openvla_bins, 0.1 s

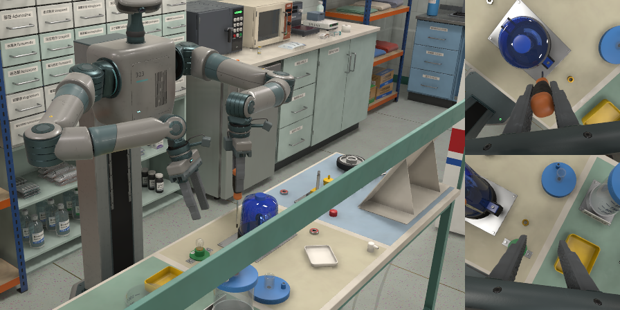R -94 160 1756, 29 92 26, -32 35 -88, 56. L 17 93 1876, -2 93 38, 22 37 -90, 29. Base. Camera 1020, 3 -92 -38

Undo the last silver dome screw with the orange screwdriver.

128 128 128 128 128 128 112 125 123 137 127 165 145 38 128 128 128
